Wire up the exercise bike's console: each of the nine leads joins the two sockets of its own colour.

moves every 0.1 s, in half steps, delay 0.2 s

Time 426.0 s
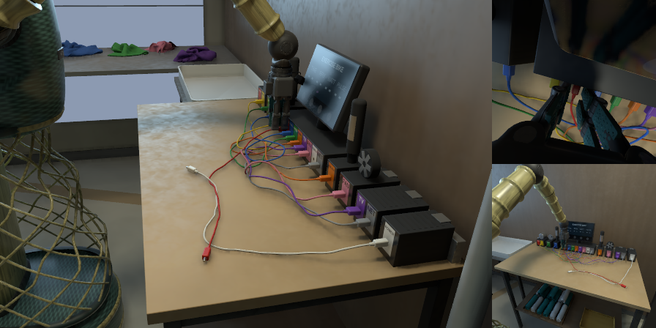C526 R527614567500600500525500403021e444472553

R418470450500432500500
R414484432499418502505
R419494421499414502500
R425498414501412502505
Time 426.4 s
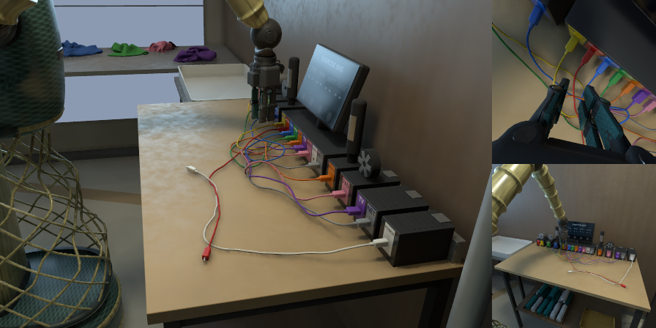C526 R511607557501600500566499425033e436458538

R428500411501412502500
R430500410499412502506
R430502410500414500500
R430502412500414500505
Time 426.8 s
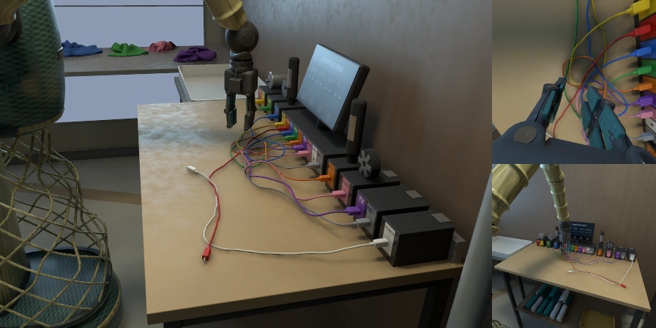C526 R495607539500600500598500482045e431452512

R430500410498412501500
R432504410498414501505
R433512415499420502500
R444522430499438502500
